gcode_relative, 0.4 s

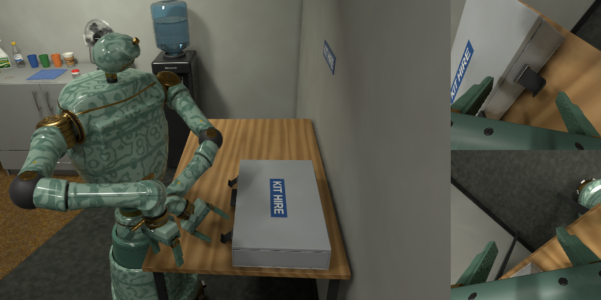R 519 -242 215, 14 1 -99, -99 0 -14, 90. L 475 18 98, 52 51 -68, -31 -63 -71, 96. Base. Camera 1133 -685 997, -55 65 -52, 78 63 -5

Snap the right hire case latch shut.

T2 G91 G1 X0.3 Y0.8 Z-1.6 A-8.7 B2.7 C11.6 S88.8
